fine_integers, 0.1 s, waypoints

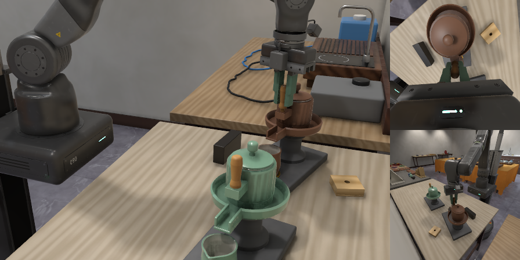R 623 106 989, 0 0 -100, 91 -41 0, 17. Base. Camera 740 -809 1310, -31 86 -40, 94 34 1
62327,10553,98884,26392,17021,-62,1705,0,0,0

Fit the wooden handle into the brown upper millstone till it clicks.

62515,10621,97884,26511,16874,-26,0,45,53,0
